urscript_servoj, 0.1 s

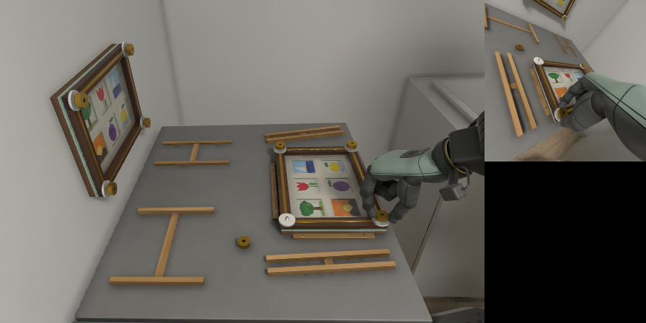R joints -56 -5 131 -33 -102 45, 378 259 832, 2 0 -100, 100 -6 2, 4, tips 10 40 149, 29 73 150, 8 54 84, -14 50 75. Torso joints 583. Base. Camera 186 765 1306, 63 -52 -58, -66 -75 -4
servoj([-0.9719, -0.0919, 2.2933, -0.5731, -1.7747, 0.7886])
rq_move(247)
set_thumb([0.010, 0.040, 0.149])
set_index([0.029, 0.073, 0.150])
set_middle([0.008, 0.054, 0.084])
set_ring([-0.014, 0.050, 0.075])
set_torso([0.583])
set_base([0.000, 0.000, 0.0000])

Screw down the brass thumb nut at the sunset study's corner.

servoj([-0.9725, -0.0919, 2.2933, -0.5737, -1.7758, 0.7892])
rq_move(255)
set_thumb([0.021, 0.050, 0.146])
set_index([0.023, 0.065, 0.147])
set_middle([0.008, 0.054, 0.083])
set_ring([-0.014, 0.050, 0.074])
set_base([0.000, 0.000, 0.0001])
